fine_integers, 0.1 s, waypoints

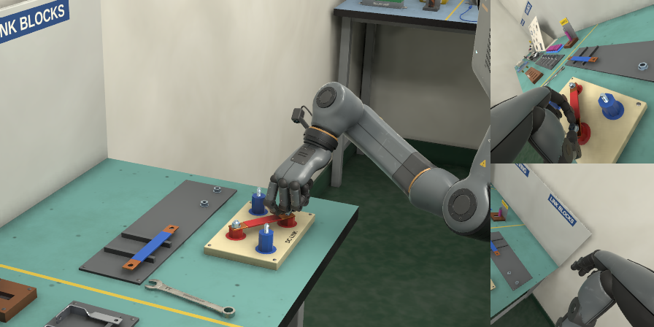R 494 -156 453, 0 0 -100, 100 0 0, 96, tips 17 -13 122, 29 106 124, 6 107 125, -18 107 121. L 475 124 39, 1 0 -100, -61 -79 0, 3, tips 17 -32 107, 25 -58 109, 6 -45 64, -14 -42 57. Camera 445 1500 719, 8 -92 -39, -100 -9 2
49409,-15560,45308,-22206,-22218,0,9600,1684,-1268,12194,2906,10595,12350,560,10698,12462,-1797,10678,12109,47532,12409,3883,-29683,10188,-70,347,1679,-3172,10734,2498,-5838,10891,560,-4498,6351,-1351,-4233,5663

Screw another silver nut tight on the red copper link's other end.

49501,-15600,45337,-22211,-22211,4,9600,1682,-1266,12195,2905,10594,12350,560,10697,12462,-1797,10676,12109,47659,12471,3762,-28191,13793,-82,0,1826,-3941,10432,2496,-5123,10495,560,-4500,6342,-1328,-4159,5703
